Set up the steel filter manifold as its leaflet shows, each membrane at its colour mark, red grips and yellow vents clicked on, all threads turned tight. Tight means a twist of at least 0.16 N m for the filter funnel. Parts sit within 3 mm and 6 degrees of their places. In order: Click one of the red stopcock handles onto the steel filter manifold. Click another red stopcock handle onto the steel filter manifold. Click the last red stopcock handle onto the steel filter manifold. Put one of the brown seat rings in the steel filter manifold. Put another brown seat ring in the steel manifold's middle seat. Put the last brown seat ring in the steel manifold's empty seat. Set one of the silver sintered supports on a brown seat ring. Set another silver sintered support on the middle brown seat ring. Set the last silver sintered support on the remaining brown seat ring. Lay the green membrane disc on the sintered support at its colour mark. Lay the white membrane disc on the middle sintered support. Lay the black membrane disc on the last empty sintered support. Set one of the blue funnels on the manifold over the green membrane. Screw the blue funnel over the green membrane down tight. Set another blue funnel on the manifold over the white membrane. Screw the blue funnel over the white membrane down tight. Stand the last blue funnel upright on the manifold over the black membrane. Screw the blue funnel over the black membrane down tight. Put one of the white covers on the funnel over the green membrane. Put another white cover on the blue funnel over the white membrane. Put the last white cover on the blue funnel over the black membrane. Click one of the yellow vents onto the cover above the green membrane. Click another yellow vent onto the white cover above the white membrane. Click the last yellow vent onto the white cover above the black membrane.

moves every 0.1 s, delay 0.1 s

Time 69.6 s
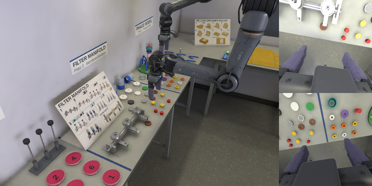C534 R543646607500600500545500589094e608552629 L522665500500600500545500589094e605621465

hold
B500500502
B500500508
B501499517
B502499526
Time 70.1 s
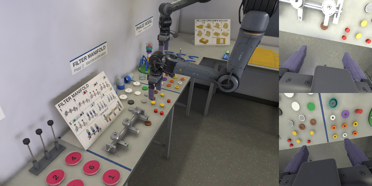C534 R541646606500600500543500590094e606552629 L522665498500600500543500590094e605621465

B502499534
B502498541
B502498548
B503498555
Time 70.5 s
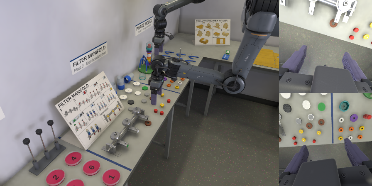C534 R531646594500600500533500594094e595552625 L524665485500600500533500594094e610621461

B504498561
B504498565
B504497570
B504497574
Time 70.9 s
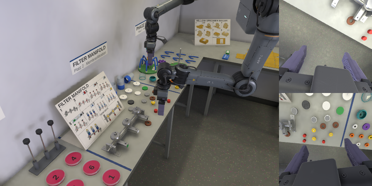C534 R516646571500600500514500599094e574552614 L530665463500600500514500599094e619621456

B504497577
B504497579
B504497580
B504498580
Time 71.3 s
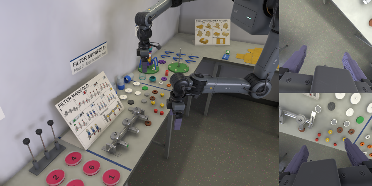C534 R505646539500600500490500599094e551552595 L545665438500600500490500599094e632621452

B505498580
B505497578
B504497576
B504497572
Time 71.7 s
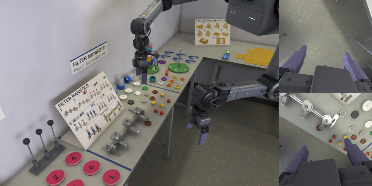C534 R502646505500600500466500594094e533552570 L565665416500600500466500594094e646621451

B504497568
B503498564
B503498558
B503498551
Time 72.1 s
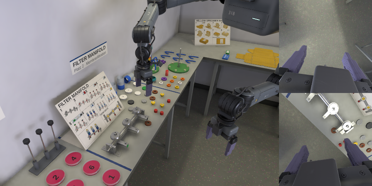C534 R506646476500600500447500585094e522552545 L586665402500600500447500585094e658621454

B502498544
B502499538
B502499530
B501499522
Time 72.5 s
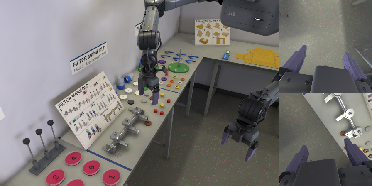C534 R512646458500600500436500577094e518552528 L601666396500600500437500577094e666621457

B501499513
hold
hold
hold
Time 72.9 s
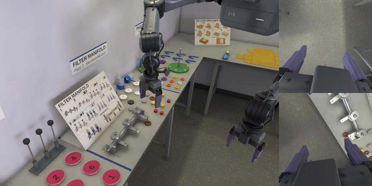C534 R513646454500600500434500575094e517552522 L604665394500600500434500575094e668621458

hold
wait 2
R500501500 L500501500
R500505500e500505500 L500505500e500505500
R500511500e500512500 L500511500e500512500
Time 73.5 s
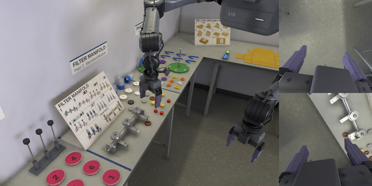C534 R513646454500600500434500575094e517552523 L604666394500600500434500575094e668621458

R500517500e500518500 L500517500e500518500
R500521500e500520500 L500521500e500520500
R500526500e501523499 L500525500e500521501
R500525500e501523499 L500525500e500521501
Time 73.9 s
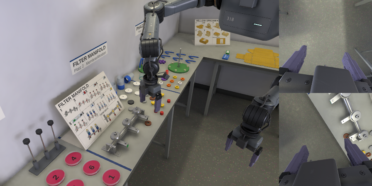C534 R513654454500600500434500575094e518560523 L604673394500600500434500575094e668628458

R500521500e500521500 L500522500e500521500
R500520500e500521500 L500521500e500521500
R500521500e500521500 L500521500e500521500
R500522500e500521500 L500521500e500521500
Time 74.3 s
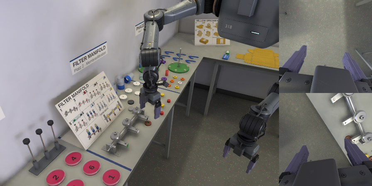C534 R513664454500600500434500575094e518570522 L604683394500600500434500575094e668637458

R500521500e500521500 L500521500e500521500
R500520500e500521500 L500520500e500520500
R500518500e500519500 L500519500e500520500
R500518500e500519500 L500518500e500520500
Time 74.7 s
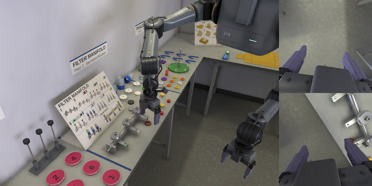C534 R513674454500600500434500575094e518579522 L604693394500600500434500575094e668646458

R500520500e500520500 L500519500e500520500
R500521500e500520500 L500520500e500520500
R500519500e500520500 L500520500e500520500
R500519500e500520500 L500520500e500520500
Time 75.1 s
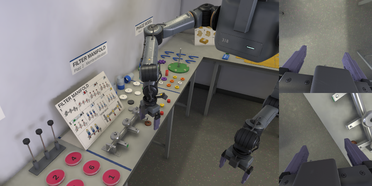C534 R513683454500600500434500575094e518588522 L604702394500600500434500575094e668655458

R500519500e500519500 L500519500e500520500
R500516500e499517500 L500515500e500520499
R500510500e499513501 L500510500e500516499
Le500508499
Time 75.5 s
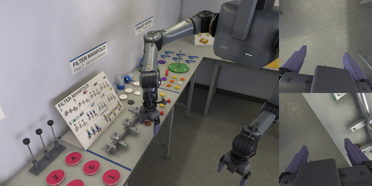C534 R513690454500600500434500575094e518596522 L604709395500600500434500575094e668664458

hold
hold
hold
hold
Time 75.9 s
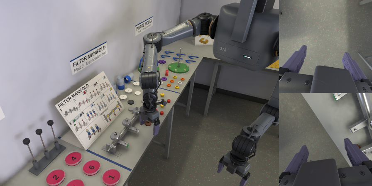C534 R513691454500600500434500575094e517598523 L604711394500600500434500575094e668666458

R502501507499500501460
R503502517498500503460
R505504532497500505460
R507505542495500507500
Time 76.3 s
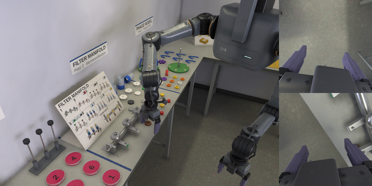C534 R514692460497600498434499575090e515598527 L604711394500600500434500575094e668666458

R508507548494500510460
R509509551493500512469e493502557
R510510551492500512500e498502557
R509511550492500512500e502504558
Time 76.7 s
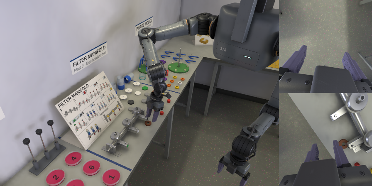C534 R517695481481597488434496575037e510599551 L604711394500600500434500575094e668666458

R509511550493500511500e507505558
R509510548493499511500e512503558
R508509543494500509500e514499552
R507508535496500506500
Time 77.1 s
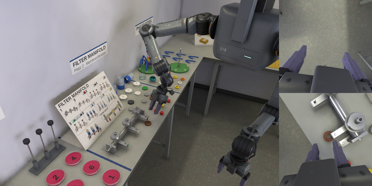C534 R521700503465591477435494576037e512601577 L604711395500600500434500575094e668666458

R504505523497500504500
R503503514498500503500
R501501506
hold
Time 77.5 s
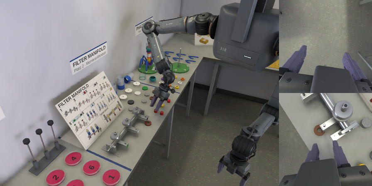C534 R522702513459588474436493576037e517600592 L604711395500600500434500575094e668666458

hold
hold
R500500500
Re502503504
Re506508508
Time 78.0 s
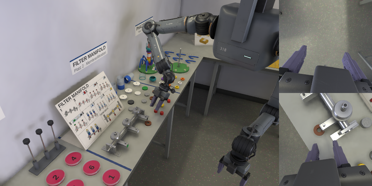C534 R522702513460588474436493576037e517600593 L604711395500600500434500575094e668666458

Re508510510
Re509511511
Re510512511
Re510512510
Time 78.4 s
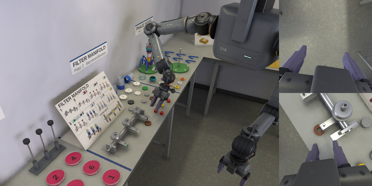C534 R522702512460588474436493576037e521604597 L604711394500600500434500575094e668666458

Re510512509
Re510511509
Re510511508
Re511511508
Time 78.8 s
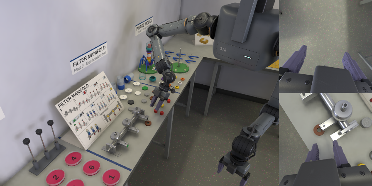C534 R522702513460588474436493576037e525609601 L604711394500600500434500575094e668666458

Re511511508
Re512512507
Re512513507
Re513513507
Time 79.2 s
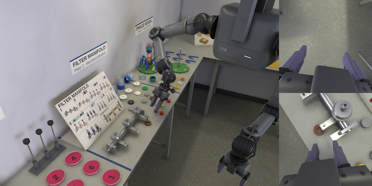C534 R522702513460588474436493576037e530614605 L604711394500600500434500575094e668666458

Re515514507
Re516514507
Re518516507
Re520517506
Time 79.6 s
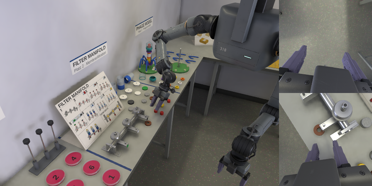C534 R522702513460588474436493576037e536620608 L604711394500600500434500575094e668666458

Re522518506
Re524519505
Re526521504
Re529522502
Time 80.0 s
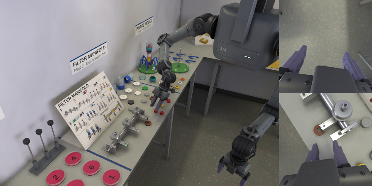C534 R522702513460588474436493576037e546628611 L604711394500600500434500575094e668666458

Re532523501
Re534523499
Re536523496
Re537522494
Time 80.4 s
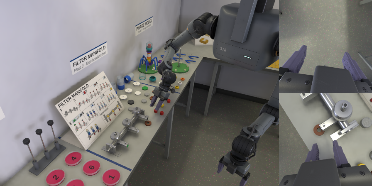C534 R522702513460588474436493576037e560639612 L604711395500600500434500575094e668666458

Re537520491
Re535518490
hold
hold
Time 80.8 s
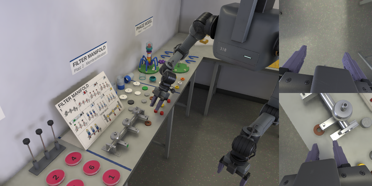C534 R522702513460588474436493576037e576648609 L604711394500600500434500575094e668666458

hold
hold
hold
R502502507500505498500
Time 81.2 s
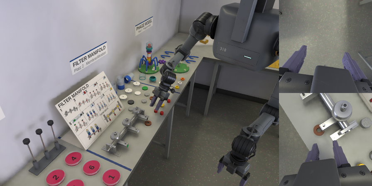C534 R522702513460588474436493576037e577648608 L604711395500600500434500575094e668666458

R503505515500511497500
R506511521499519495500
R506515526499527493500
R506516526499528494500
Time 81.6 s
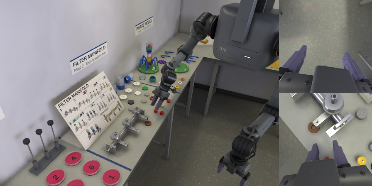C534 R523704518460589480449496586037e583649609 L604711395500600500434500575094e668666458

R505515522499524496500
R503511517500517498500
R502508511500510499500
R501504505500504500500
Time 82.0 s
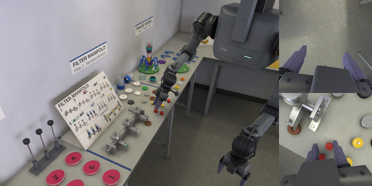C534 R526710528462592493483500598037e588649610 L604711395500600500434500575094e668666458

hold
R500499500
hold
R500501500
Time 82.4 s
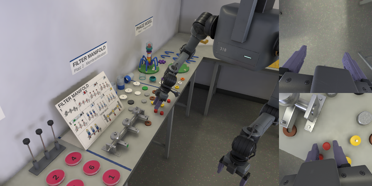C534 R526711530461592495486500599037e587647612 L604711395500600500434500575094e668666458

R500507500
R500513500
R499516500
R499517500
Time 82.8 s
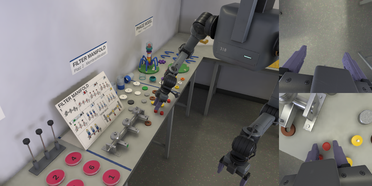C534 R526714529461592495486500599037e584646613 L604711394500600500434500575094e668666458

R500513500
R500508500
hold
hold
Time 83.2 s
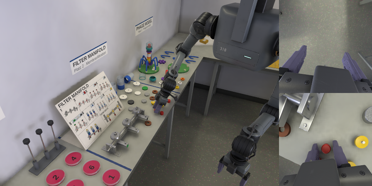C534 R526720530461592495486500599037e579645613 L604711394500600500434500575094e668666458

R501500500500500500475
hold
hold
hold
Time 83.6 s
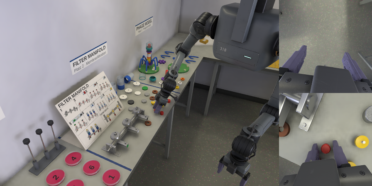C534 R526720530461592495486500599037e579645613 L604711394500600500434500575094e668666458

hold
hold
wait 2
R500495499
R499488498
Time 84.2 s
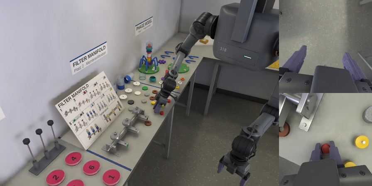C534 R526720530461592495486500599022e579645613 L604711394500600500434500575094e668666458

R495477490
R489469481
R483469471
R479475463
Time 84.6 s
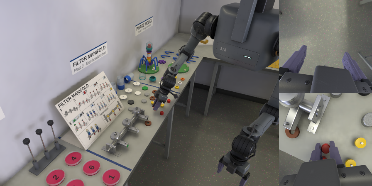C534 R523711525461592495486500599022e587651607 L604711395500600500434500575094e668666458

R475482459
R474487457500500500500
R474491456
R474494455
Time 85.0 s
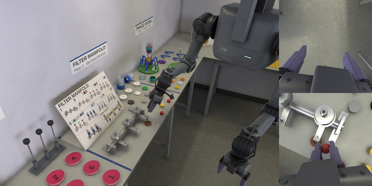C534 R514702508462592495486500599022e583662585 L604711395500600500434500575094e668666458

R474496456
R474498456
R475500456
R475501455
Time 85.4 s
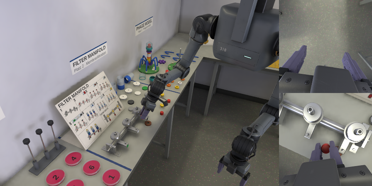C534 R502701487462592495486500599022e569663566 L604711395500600500434500575094e668666458

R474502455
R474502456
R475503456
R476503457e474477460
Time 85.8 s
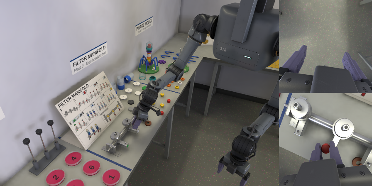C534 R491701467462592495487500599022e555657549 L604711394500600500434500575094e668666458

R479502462e478476463
R482501469
R488502479
R494501488
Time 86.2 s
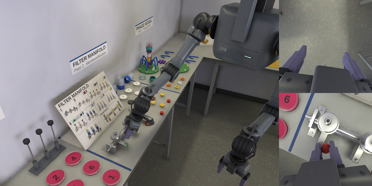C534 R481702450462592495486500599022e546647532 L604711394500600500434500575094e668666458

R498500495
hold
hold
R500505500
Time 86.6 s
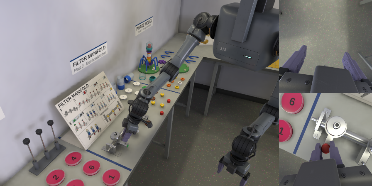C534 R480702447462592495486500599022e545645528 L604711395500600500434500575094e668666458

R500509500
R501510500
R501510500
R500508500
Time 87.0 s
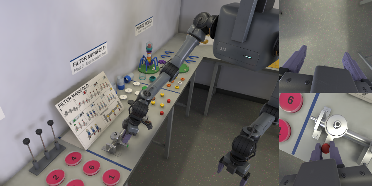C534 R480705447462592495486500599022e545645528 L604711394500600500434500575094e668666458

R500505500
R500502500
hold
hold
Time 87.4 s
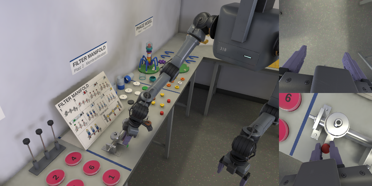C534 R480708447462592495486500599022e545645528 L604711394500600500434500575094e668666458

R500506500
R500512500
R500512500
R500515501
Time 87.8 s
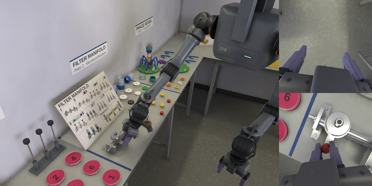C534 R480709447461592495486500599022e545644527 L604711395500600500434500575094e668666458

R500518501
R500518501
R501517501
hold
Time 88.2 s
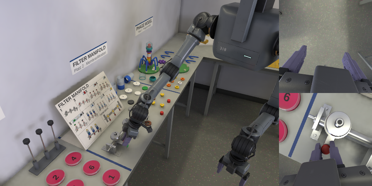C534 R480710447461592495486500599023e545644527 L604711395500600500434500575094e668666458

hold
R501510501
R501505501
R501501501
R501498501
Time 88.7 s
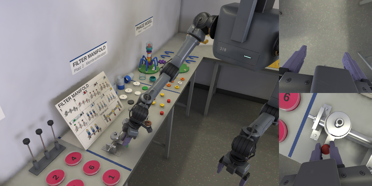C534 R480710447461592495486500599022e545645527 L604711394500600500434500575094e668666458

R501497500
hold
hold
R501499500
R501500500500500499512
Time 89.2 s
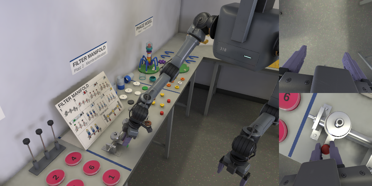C534 R480710447461592495486500599022e545644527 L604711394500600500434500575094e668666458

hold
hold
hold
hold
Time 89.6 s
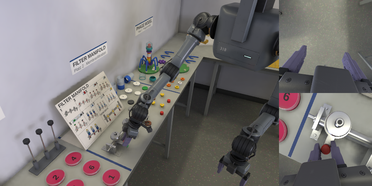C534 R480710447462592495486500599034e545644527 L604711394500600500434500575094e668666458

R500500500
hold
R500496501
R502490501500501500503
R511484506499504499500
